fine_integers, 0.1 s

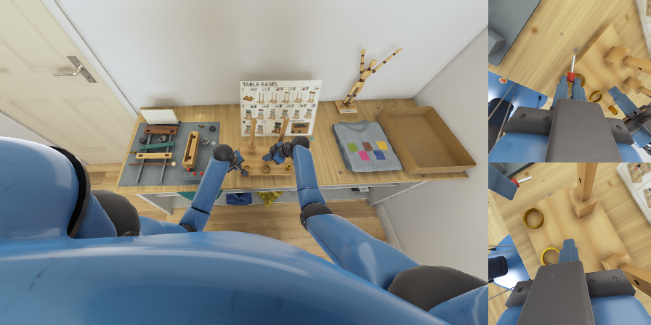R 571 3 795, 4 58 -81, 100 -8 0, 0. L 485 134 818, 30 -13 -94, 68 -67 31, 12. Base. Camera 94 14 1593, 47 10 -88, 21 -98 0
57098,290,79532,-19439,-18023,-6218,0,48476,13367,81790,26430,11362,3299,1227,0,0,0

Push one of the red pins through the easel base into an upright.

57067,280,78748,-19438,-18023,-6221,26,49196,12111,81357,27538,9978,4583,0,-5,15,1
